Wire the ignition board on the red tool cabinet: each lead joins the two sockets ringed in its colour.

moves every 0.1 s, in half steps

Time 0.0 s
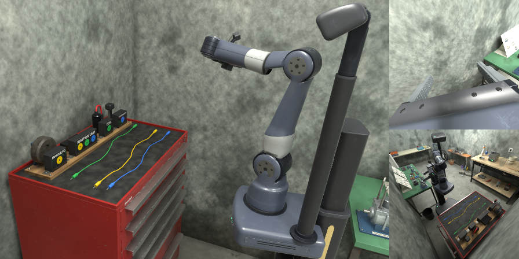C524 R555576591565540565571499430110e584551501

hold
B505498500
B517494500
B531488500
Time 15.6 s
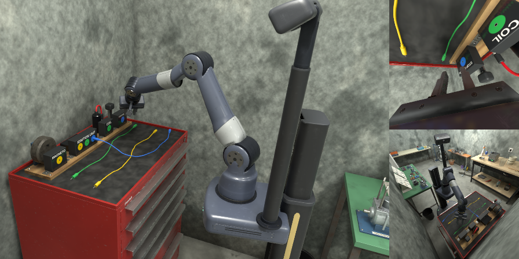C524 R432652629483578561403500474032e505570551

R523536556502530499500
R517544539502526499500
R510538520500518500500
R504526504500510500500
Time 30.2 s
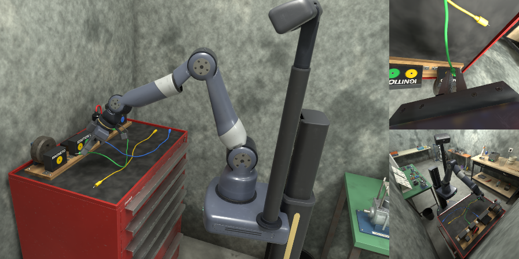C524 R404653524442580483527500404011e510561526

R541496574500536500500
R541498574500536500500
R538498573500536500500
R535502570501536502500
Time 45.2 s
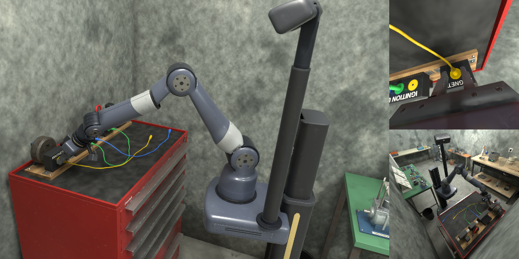C524 R384663525441577523464500407032e492574517

hold
R504494500
R508484498500504500500
R517466498500510500500
R529448499500518500500
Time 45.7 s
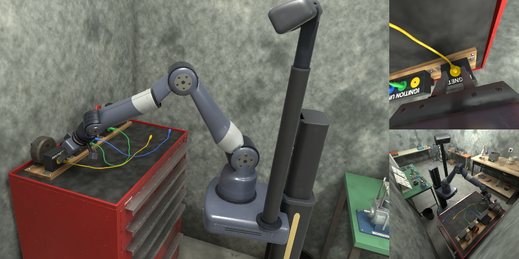C524 R386659525441577525461500408032e493572516

R544440512500524500500
R558446536500530500500
R568460560500534500500
R573476575500536500500
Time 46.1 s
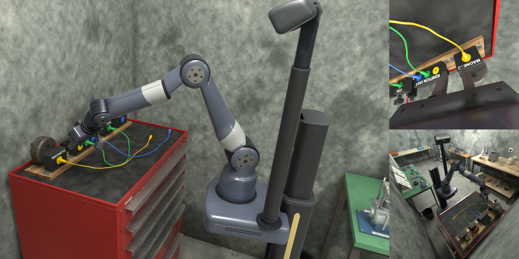C524 R397648532448577537442500418032e503565516

R571490581500532500500
R570498584500530500500
R570502588500530500500
R569502586499530498500
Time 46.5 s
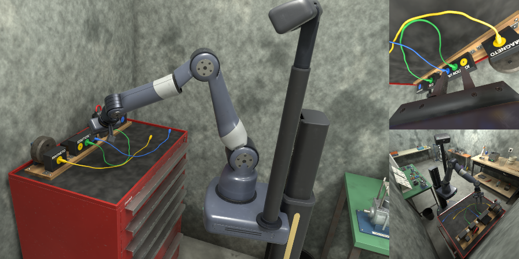C524 R413648550458577548425500434032e511561521

R568502584499530498500
R568502584500530500500
R569502586500530500500
R568502584500530500500
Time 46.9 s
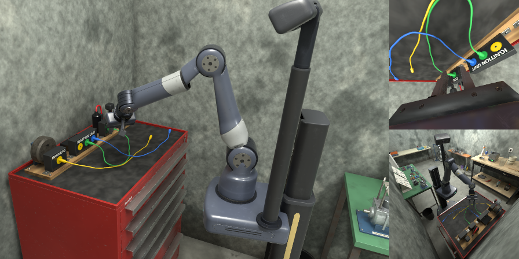C524 R426648566468577555413500450032e516558526

R568504584502530499500
R567504585502530499500
R566506584500530500500
R566508584500530500500
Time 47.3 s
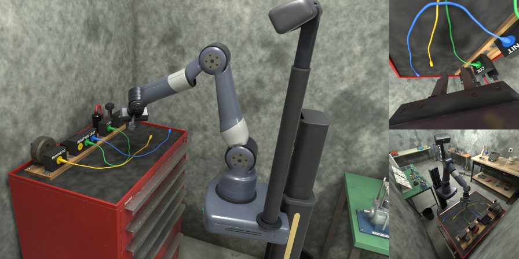C524 R442650587483577561403500474032e519557530

R563514578500530500500
R561524575500532500500
R554534565500532500500
R540544549500528500500
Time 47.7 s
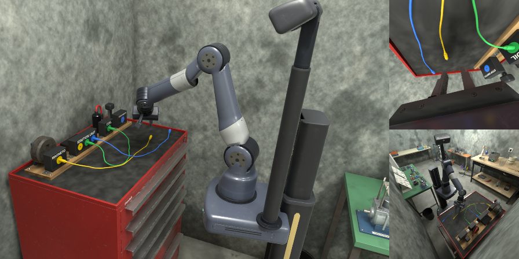C524 R455655603498578563400500497032e518559537

R524542531502522499500
R511534513502514499500
R504520503500506500500
R502508499
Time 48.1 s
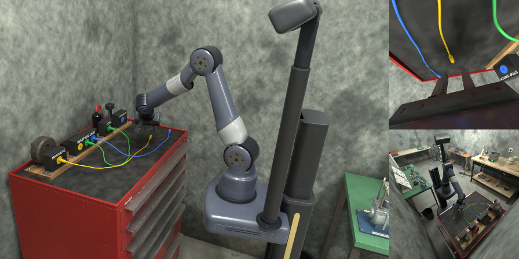C524 R458662607505577563400500508032e513562540

hold
hold
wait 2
R502500499500502500500
hold
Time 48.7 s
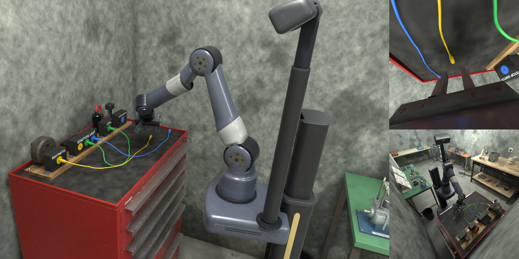C524 R459663606506577563400500509032e512562541

R500500500
R500498500
hold
hold
R501506502
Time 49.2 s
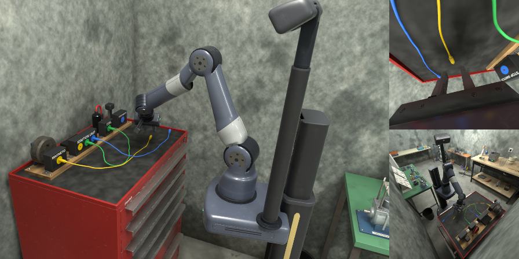C524 R458663606506577563400500509032e512562541

R502516504
R504526507
R504534509500502500500
R504534509
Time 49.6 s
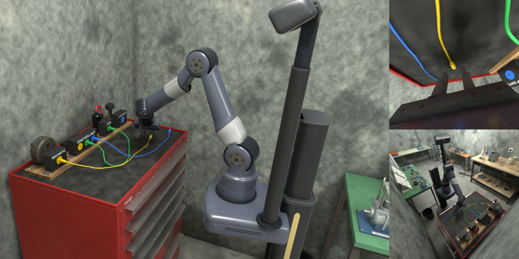C524 R459669608507577563401500510032e509564543

R504528507
R503522505
R502516504
hold
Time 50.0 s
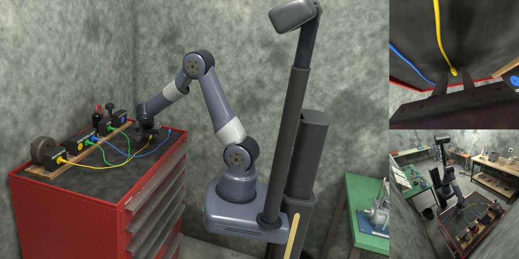C524 R459673609507577563401500510032e506567545

hold
hold
R500500500500500500468
hold
hold
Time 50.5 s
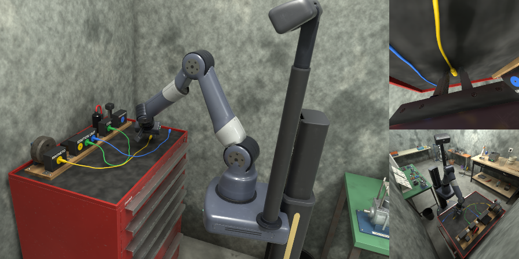C524 R459674609507577563401500510022e506567545

R502498499
hold
hold
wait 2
R502486499500496500500
